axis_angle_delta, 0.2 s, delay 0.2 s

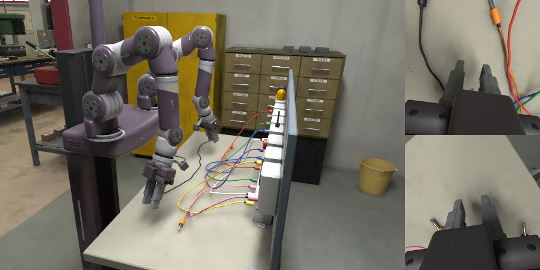R 280 -307 71, -17 -36 -92, -90 44 -1, 27. L 334 306 70, 21 33 -92, 85 -53 1, 27. Base. Camera 634 -1025 591, -24 91 -35, 96 27 2

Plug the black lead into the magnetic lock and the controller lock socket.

right position: 0.1 -0.3 -0.1; rotation: 0.96 0.26 0.11 0.2
left position: 0.0 -0.2 0.1; rotation: 0.99 0.16 0.07 0.2
base: -0.7 2.4 0.0
